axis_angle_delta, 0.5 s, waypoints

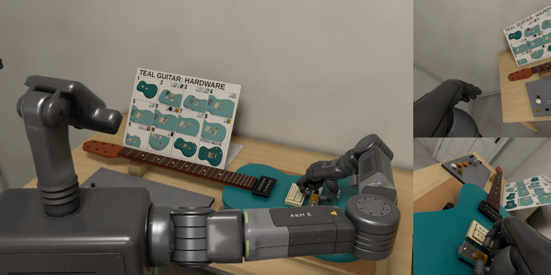R 390 -543 71, 10 8 -99, 44 89 12, 11, tips 18 29 107, 17 66 108, 6 44 73, -10 40 64, -22 39 59. L 388 268 461, 1 -1 -100, -100 0 -1, 96, tips 15 12 123, 21 -106 124, 4 -106 125, -13 -107 122, -28 -104 102. Base. Camera -529 -263 817, 86 2 -51, 1 -100 -2

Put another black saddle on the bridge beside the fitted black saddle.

right position: 0.0 0.0 1.8; rotation: -0.03 0.93 -0.37 0.6; gripper: 1.2; thumb: 0.0 0.0 0.0; index: 0.0 0.0 0.0; middle: -0.1 0.0 0.0; ring: 0.0 0.0 0.2; little: 0.0 0.0 0.0
left position: 0.0 0.1 0.0; rotation: 0.78 0.62 0.09 0.8
base: 0.0 0.0 0.0
